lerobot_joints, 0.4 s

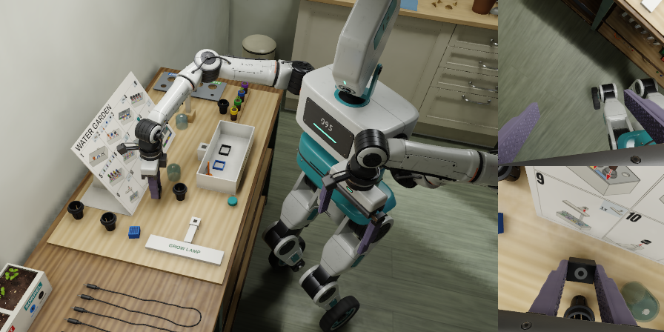R joints 100 34 -116 66 -74 75 -118, 582 -284 59, 0 -1 -100, -56 -83 0, 39. L joints -11 131 39 111 -44 94 -139, 340 281 331, 0 0 -100, 0 -100 0, 128. Torso joints 327. Base. Camera 912 635 1148, -43 -56 -71, -83 56 6
{"right_j1.pos": 99.9, "right_j2.pos": 34.4, "right_j3.pos": -115.7, "right_j4.pos": 66.2, "right_j5.pos": -74.4, "right_j6.pos": 75.3, "right_j7.pos": -118.0, "right_grip.pos": 31, "left_j1.pos": -10.8, "left_j2.pos": 130.8, "left_j3.pos": 38.8, "left_j4.pos": 111.4, "left_j5.pos": -44.3, "left_j6.pos": 93.6, "left_j7.pos": -138.8, "left_grip.pos": 100, "t1.pos": 326.8, "forward.pos": 0.0, "left.pos": 0.0, "turn_left.pos": 0.0}

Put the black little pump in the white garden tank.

{"right_j1.pos": 108.4, "right_j2.pos": 39.8, "right_j3.pos": -114.3, "right_j4.pos": 86.4, "right_j5.pos": -75.1, "right_j6.pos": 79.2, "right_j7.pos": -110.5, "right_grip.pos": 28, "left_j1.pos": -10.8, "left_j2.pos": 130.8, "left_j3.pos": 38.8, "left_j4.pos": 111.4, "left_j5.pos": -44.3, "left_j6.pos": 93.6, "left_j7.pos": -138.8, "left_grip.pos": 100, "t1.pos": 326.8, "forward.pos": -0.1, "left.pos": 0.1, "turn_left.pos": 0.0}
